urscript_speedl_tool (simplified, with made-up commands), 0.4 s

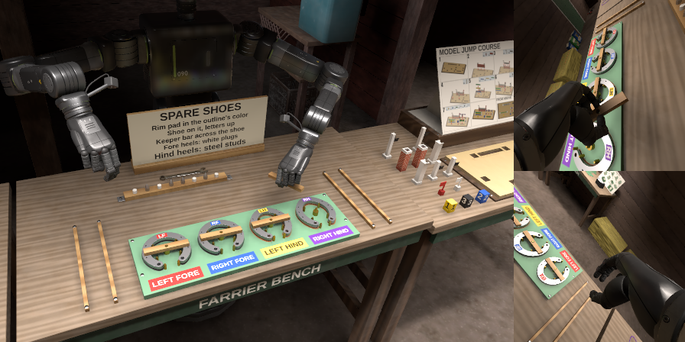R -312 617 816, 0 100 0, 70 0 -72, 26, tips 15 26 124, 24 67 125, 6 67 126, -9 40 66, -21 39 59. L 153 817 1062, 0 100 0, 60 0 80, 6, tips 18 -31 106, 18 -61 108, 7 -44 70, -10 -41 62, -22 -40 56. Base. Camera 920, 4 59 81, 100 -7 0

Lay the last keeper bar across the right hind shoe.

right: speedl(in_tool([0.001, 0.000, 0.000, 0.00, 0.00, 0.00]), a=5)
right: rq_move(187)
right: set_thumb([0.000, 0.000, 0.000])
right: set_index([0.000, 0.000, 0.000])
right: set_middle([0.000, 0.000, 0.000])
right: set_ring([0.000, 0.000, 0.000])
right: set_little([0.000, 0.000, 0.000])
left: speedl(in_tool([-0.138, 0.035, 0.020, 0.00, 0.02, -1.33]), a=5)
left: rq_move(250)
left: set_thumb([0.000, -0.003, -0.001])
left: set_index([0.000, 0.001, 0.000])
left: set_middle([0.000, 0.000, 0.000])
left: set_ring([0.000, 0.000, 0.000])
left: set_little([0.000, 0.000, 0.000])
set_base([0.000, 0.000, 0.000])
